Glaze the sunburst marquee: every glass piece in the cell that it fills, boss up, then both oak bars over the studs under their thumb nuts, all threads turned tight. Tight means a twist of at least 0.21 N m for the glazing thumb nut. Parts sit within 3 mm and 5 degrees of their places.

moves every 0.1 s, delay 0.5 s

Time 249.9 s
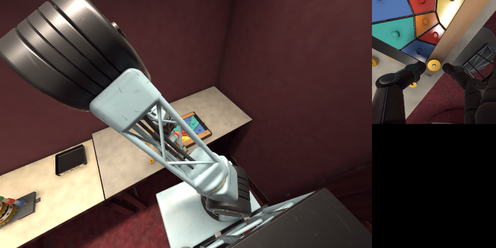C552 R474696356500600501593500464036t500470676i530623658m500529678r470623659e468524304 E476552

R500504500
hold
hold
hold
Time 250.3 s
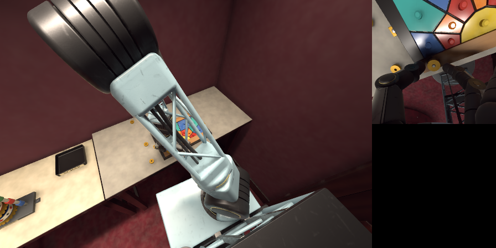C552 R474697356500600501599500510036t500470676i530625657m500529678r470622659e472522308 E476552

hold
Rt500504500m500496500r500502498
Rt500505500m500495500
Rt500505500m500495500
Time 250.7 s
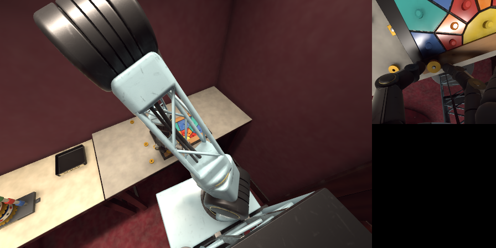C552 R474698356500600501599499511035t500470676i530625657m500528678r470622659e472523309 E476552

Rt500505500m500495500r500503497
Rt500505500m500499500
R500500500500503500500t500504499m500493498r500503497
R501500500500516501500t500513495i500496503m500479492r500500499e492503495
R501500500500527501500t500520491i500493506m500467485r500497503
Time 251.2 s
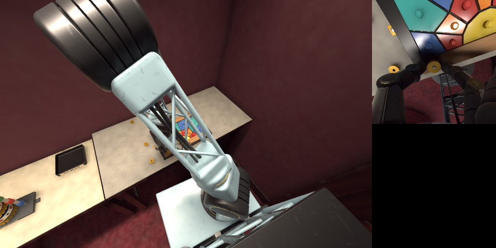C552 R474698356500600501599500510028t500473676i530625657m500525678r470621660e472523309 E476552

R500500500500520500500t500523490i500493506m500466483r500494505
Rt500523491i500492506m500466484r500494505
Rt500521491i500492506r500493505
Rt500515494i500492506m500476490
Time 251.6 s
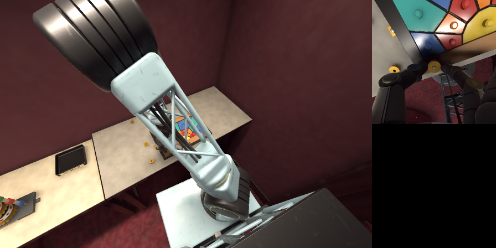C552 R474698356500600501600500500024t500476676i530624658m500523678r470620661e470523308 E476552

R498504500499503500500i500492505m500476490
R498504500499520500500t500511496i500492505m500475489r500497502
R498504500500537500500t500512495m500474488r500496502
R498505500500532500500i500493504m500473487
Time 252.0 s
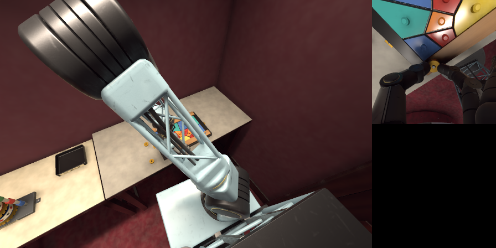C552 R474697356500600501598500482007t500485672i530614665m500515675r470613667e468524306 E476552

R498505500500515500500t500514494i500494503m500471486r500496502
Ri500494503r500494503
Ri500496502r500493503
Ri500495502r500494503
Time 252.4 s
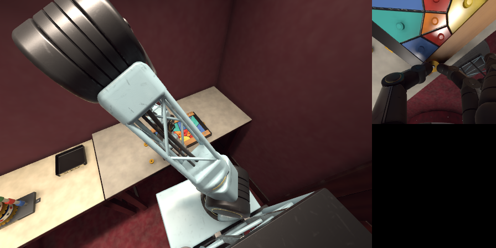C552 R474697356500600500589500455008t500485672i530606671m500516676r470608670e465525303 E476552

R498506500500506500500r500494503
R498506500500514500500
R497506500499513500500
hold
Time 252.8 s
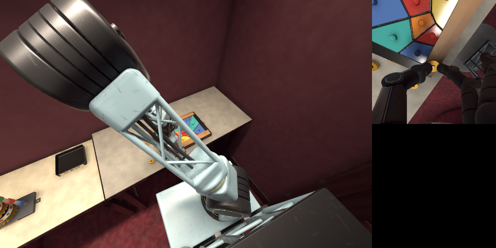C552 R474697356500600501583500444008t500485673i530599674m500516676r470601673e464526302 E476552

hold
R497503499i500499500r500498500
R497500499t500510495i500504498m500477489r500503498
R497499499t500499500i500515492m500493497r500516491
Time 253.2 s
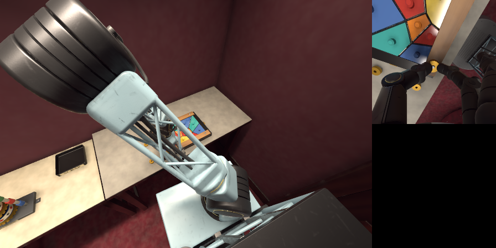C552 R474697356500600500575500434008t500485673i530595676m500516676r470596676e462527301 E476552

R497498500500498501500t500488503i500523487m500508502r500527483
R497498500500481501500t500485503i500521487m500513502r500522486
R499499500500462500500t500485503i500516489m500514502r500516488
R500500500500452500500t500492501i500510492m500509501e519491514
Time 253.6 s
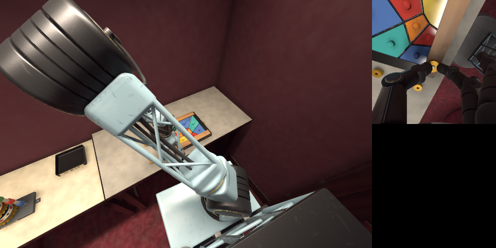C552 R474697356501600500575499433008t500484673i530595676m500516676r470595676e462527300 E476552

R500500500500450501500m500503501
R500501501500462501500
R501503501500482500500m500499500r500501499
R500505500
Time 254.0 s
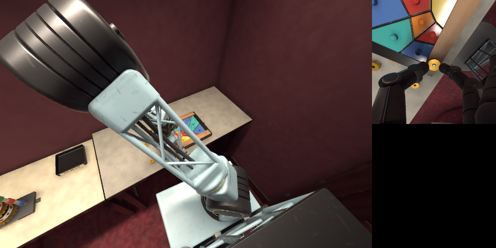C552 R474696356501600500590499457029t500473675i530619662m500526677r470620660e466525303 E476552

R500505499
R501503500
R500501500
hold
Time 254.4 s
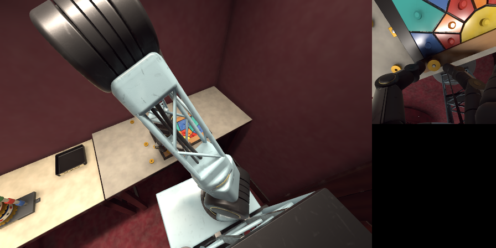C552 R474697356500600500599500511036t500470676i530624657m500529678r470624657e472522308 E476552

hold
hold
Rt500503500m500497500
Rt500504500m500495500
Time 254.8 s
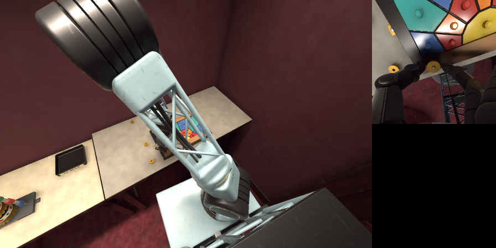C552 R474698356500600500599500510035t500470676i530625657m500528678r470624657e472523310 E476552

Rt500504500
Rt500504500m500495500
Rt500504500m500495500
R500500500500502500500t500504500m500501500
R500500500500515500500t500504499m500492498r500499501
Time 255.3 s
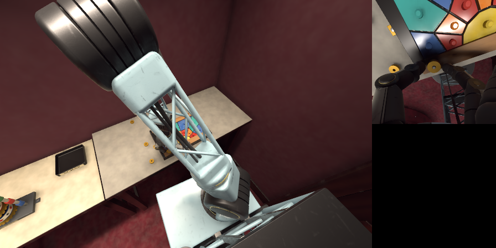C552 R474698356500600500599500510032t500471676i530625657m500526678r470624657e472523310 E476552

R500500500500527500500t500512496i500496503m500479492r500495504
R500500500500521500500t500520492i500493506m500466485r500493506
R500500500t500521491i500492507m500466483r500492506
Rt500522491i500492506m500465483r500492506
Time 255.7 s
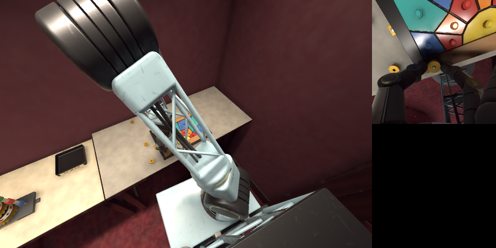C552 R474698356500600500600500509026t500474676i530625657m500524679r470624657e472523310 E476552

Ri500492506r500492506
R499502500500503500500t500518493i500492506m500471487r500492505
R498504500500520500500t500510496i500492505m500476489r500492505e488507495
R498504500500537500500t500511496m500475489r500492505e480511489
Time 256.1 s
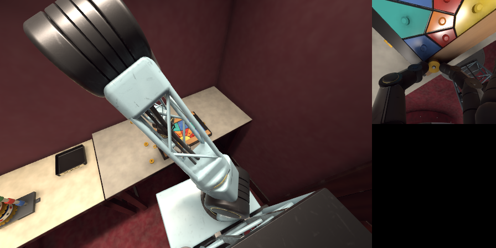C552 R474698356500600500598500482020t500477675i530619662m500521677r470619662e469524307 E476552

R498505500500532500500t500512495i500498501m500474487r500493504e483510492
R498505500500515500500i500496502m500472487r500493504
Rt500514494i500494503m500471486r500493504
Ri500494503r500494503
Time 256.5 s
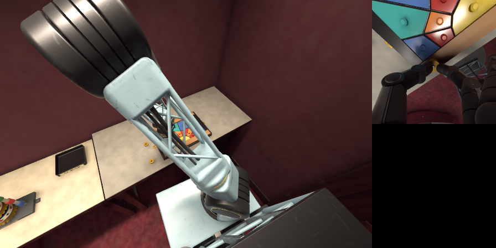C552 R474697356500600500595500470007t500485672i530610669m500516675r470609668e468524305 E476552

Ri500494503r500494503
R498506500500507500500i500495502
R498506500500514500500
R497506500500513500500i500496502
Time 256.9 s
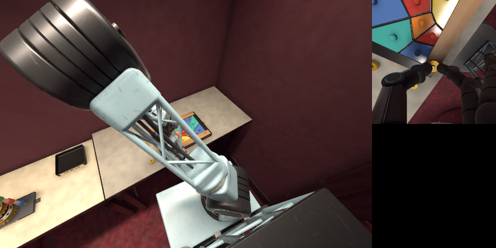C552 R474697356500600500583500445008t500485673i530604672m500516676r470601673e464526302 E476552

hold
hold
R497503499
R497501499t500510496i500504498m500476489r500504498
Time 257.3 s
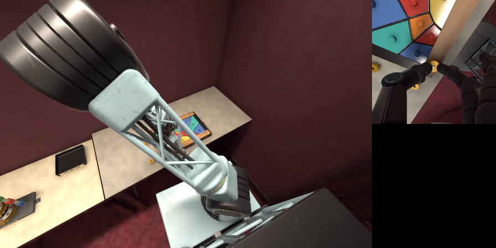C552 R474697356500600501578500437008t500485673i530597675m500516676r470596676e463526301 E476552

R497500499t500498500i500516491m500493497r500516491
R496499500499499501500t500486503i500522487m500510502r500521488
R492493502499492501500t500483503m500515502r500522486
R488486504500481501500i500516489m500516502r500517488
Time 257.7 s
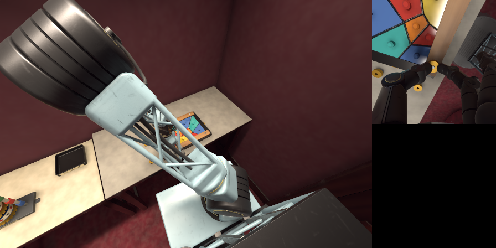C552 R474697356501600501575500434008t500485673i530595676m500516676r470595676e463526300 E476552

R483485507500466500500i500510491m500509501
R477489510500453500500
R472494513500447500500i500503497m500499500e507496507
R472496513501445500500i500505496m500499500
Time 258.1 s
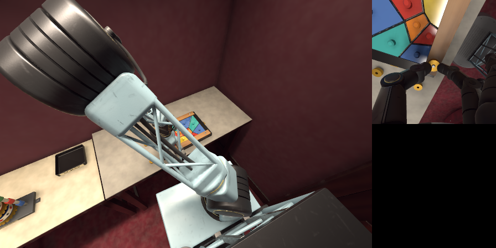C552 R473695356500600500578500437022t500476675i530614666m500522677r470615665e464526299 E476552

R472499512501445500500i500505496
R472501512500445500500i500504496
R472503512500445500500i500501499
R472504511500445500500i500501499
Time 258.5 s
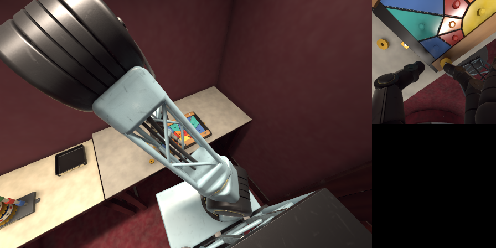C552 R463690360500600500600500497039t500468676i530620661m500531678r470624657e468523300 E476552

R472506512500445500500i500503497
R472509512500445501500
R473513512500446501500
R475516511500450501500
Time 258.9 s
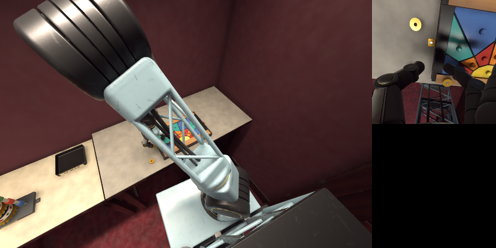C552 R451691366501600501568499573039t500468676i530623659m500530678r470624657e470523307 E476552

R481519509500462501500e493514524
R488520506500476501500e491514519
R495513502500488501500e496508512
Re500502505
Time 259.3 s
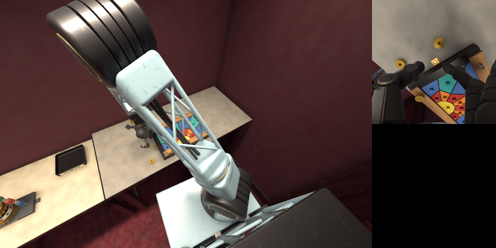C552 R438695371500600501490499600039t500468676i530622659m500530678r470624657e470527318 E476552

hold
hold
R500507501
R500514501
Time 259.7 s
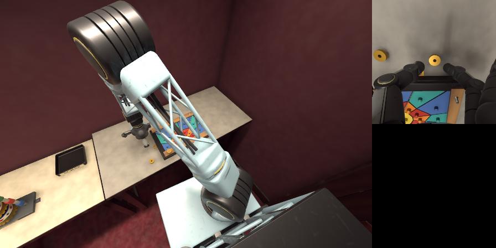C552 R432702373500600501450499587039t500468676i530622659m500530678r470624657e467532326 E476552

R500516500
R500513499
R500508500
R501505500
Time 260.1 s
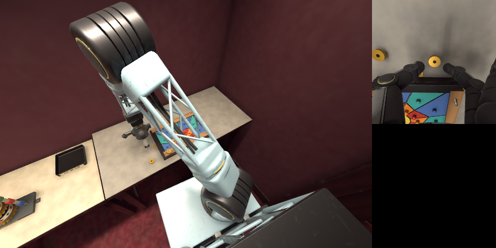C552 R432703373499600501451499587039t500468676i530622659m500530678r470624657e466533327 E476552

R501503500
hold
hold
Rt500503500i500503497m500497500
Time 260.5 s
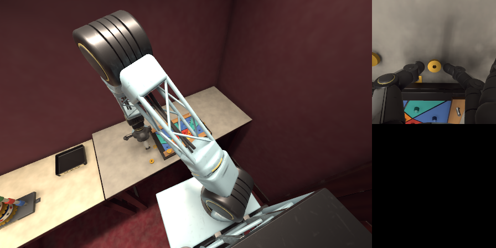C552 R432709373499600501451499587039t500468676i530622659m500530678r470624657e464536330 E476552

R500502500501500500500t500504500m500496500
Rm500496500
R500502501t500504500i500503497m500496500
Rt500504500m500495500
Rt500505500
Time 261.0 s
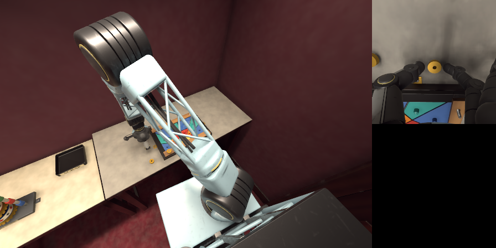C552 R432709373499600500451499587038t500468675i530622659m500529678r470624657e464537331 E476552

Rm500495500
R500500502t500505500m500495500
R501491502501499500500t500505500m500495500
R504480504501495500500t500503499m500495498
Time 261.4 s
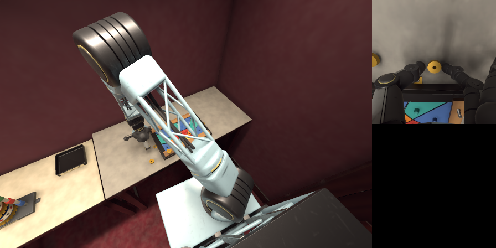C552 R432709373500600500451499587032t500469676i530621660m500525678r470624657e463537330 E476552

R515474511501481501500t500510496i500500499m500483493r500497503
R526474521500467500500t500517494i500497503m500473488r500493506
R532479526499461500500t500519493i500493505m500472487r500492507
R530484525499461500500t500519493i500493505m500472487r500492506
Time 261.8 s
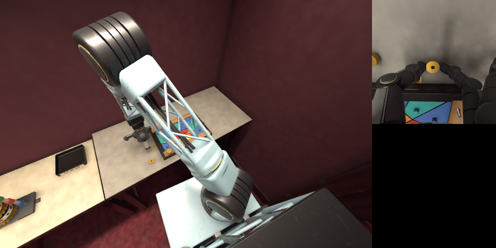C552 R432708373500600501450499587027t500472676i530621660m500522679r470624657e464536329 E476552

R530488524500462500500i500493505r500492506
R529490525500462500500i500492505r500492506
R530492525500462500500i500492505r500492505
R530493525500462499500i500493504r500493505
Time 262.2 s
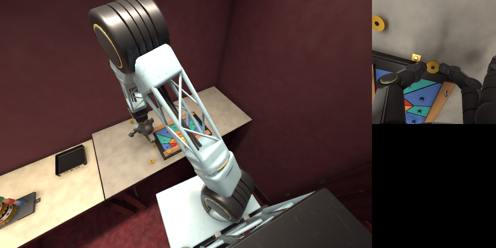C552 R441697381499600501419498558023t500473676i530617664m500519677r470619662e479528334 E476552

R529493524500463499500i500493504r500496502
R529493524500463500500i500494503r500496502
R530495524500462500500i500495503r500499501
R530495524500462500500i500496502r500496502
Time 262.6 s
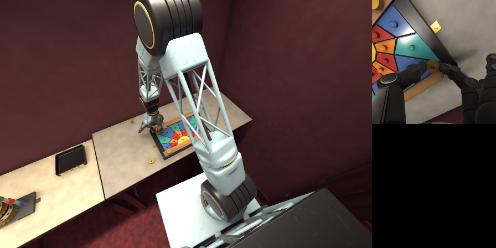C552 R454693392498600500400498504022t500473675i530607670m500519677r470610669e495526343 E476552

R529495524500461500500
R530496525500460500500r500502499
R531497526500460500500
R531497526500460500500i500498500
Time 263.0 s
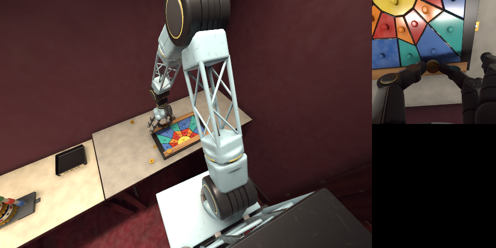C552 R467690403499600500414499448022t500473675i530600674m500519677r470605672e510526351 E476552

R532498525500459500500e534509513
R531499526500459500500i500498501
R531500526500459500500
R531501526500460500500
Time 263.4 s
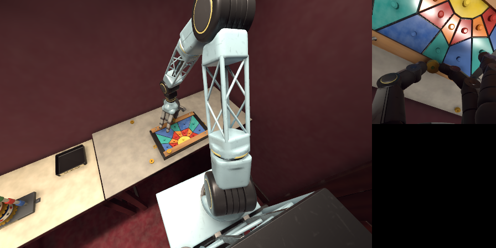C552 R480688414499600499459499409022t500474675i530598675m500519677r470602674e526528358 E476552

R530503524500461500500
R522509518500470500500e537521514
R514514512500481500500e539525516
R507511506501491500500e526518511
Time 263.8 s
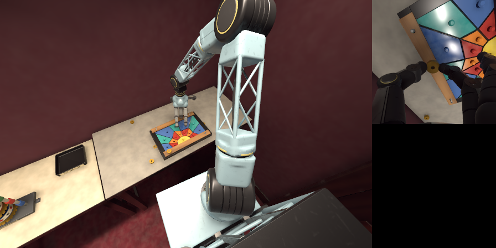C552 R494687426500600499521499402022t500474675i530596676m500519677r470606672e542533364 E476552

hold
hold
hold
R504502502501501501500
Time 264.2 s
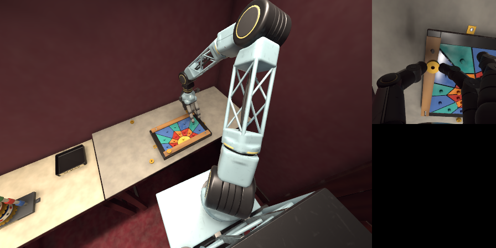C552 R504691434501600499562498421022t500474675i530595676m500519677r470606671e559542370 E476552

R507504504502500502500
R506505503e511506502
R504506502e512508504
R501506501e509508505
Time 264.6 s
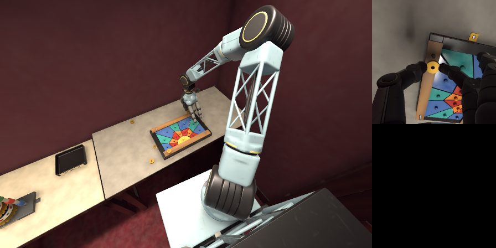C552 R505692434501600500564499423022t500474675i530595676m500519677r470606671e561543371 E476552

R500505500e508508504
R500504499e508507503
R500504500e507506503
Re504504502
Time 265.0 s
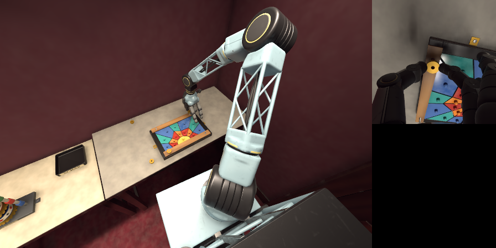C552 R507694436499600501564502423022t500474675i530595676m500519677r470606671e565546372 E476552

hold
hold
hold
R500502500e504503502
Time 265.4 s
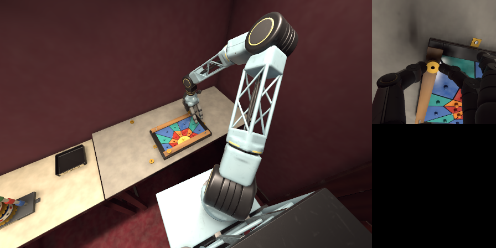C552 R507696436499600501564502423022t500474675i530595676m500519677r470606671e568549374 E476552

R499503499e506506503
R500504500e504505503
R500504500e501503502
hold
R499502500500503500500
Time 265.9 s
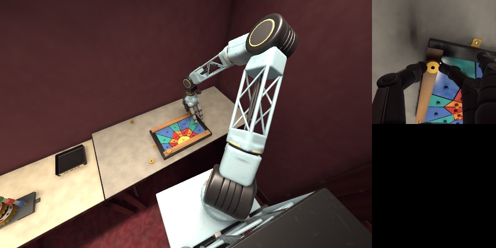C552 R507696436499600501564502423022t500474675i530595676m500519677r470606671e569550374 E476552

R499502499500520500500
R499501499500537500500
R499501499500545500500
R498501500500547500500
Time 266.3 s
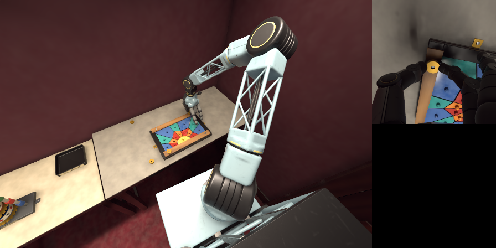C552 R507698436499600501564502423022t500474675i530595676m500519677r470606671e570551375 E476552

R499500500500547500500
R499501500500547500500
R499500500500547499500
R499500500500548499500
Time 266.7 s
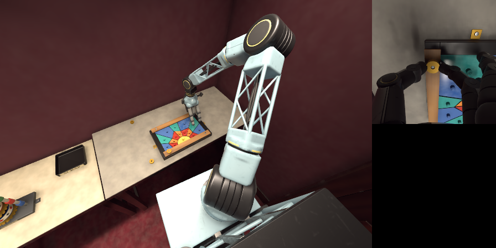C552 R507698436499600502531502405022t500474675i530595676m500519677r470606671e563547374 E476552

R499500500500550500500
R499500500500551500500
R499500500500551500500
R499500501500552499500
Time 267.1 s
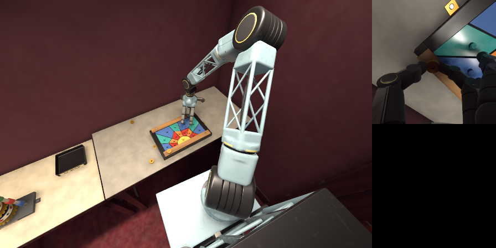C552 R506698436500600501461501408022t500474675i530595676m500519677r470606671e552542372 E476552

R499500501500552499500
R499500501500552500500
R500500501500553500500
R500500501500554500500
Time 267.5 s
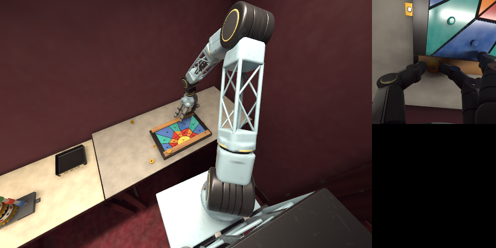C552 R506698436501600501408501461022t500474675i530595676m500519677r470606671e540539371 E476552

R500500500500555500500
R500500500500555500500
R500500500500555500500
R500500500500555500500
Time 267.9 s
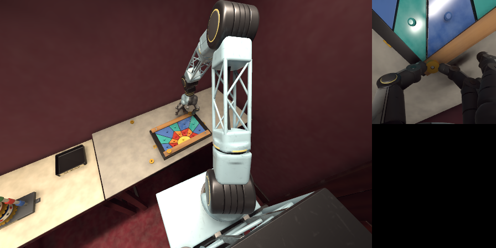C552 R506698437501600500408501538022t500473675i530595676m500518677r470606671e529538370 E476552

R500500500500554500500
R500499500500554500500
R500499500500554500500t500519493i500499500m500474489
R500500499500553500500
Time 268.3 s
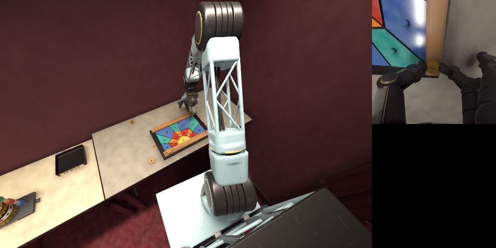C552 R507698437500600499467501594022t500473675i530595676m500518677r470606671e519538368 E476552

R499500499500553500500
R499500499500553500500
R499500499500552500500
R499499499500551500500
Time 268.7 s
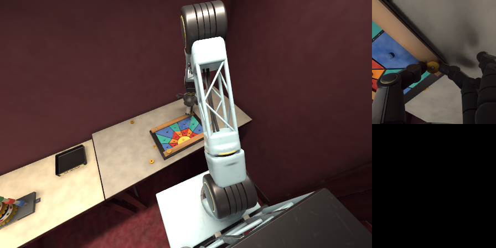C552 R507698437499600499547501588022t500473675i530595676m500518677r470606671e508538366 E476552

R498499500500550500500
R498500500500549500500
R498500499500548501500
R498500499500548501500
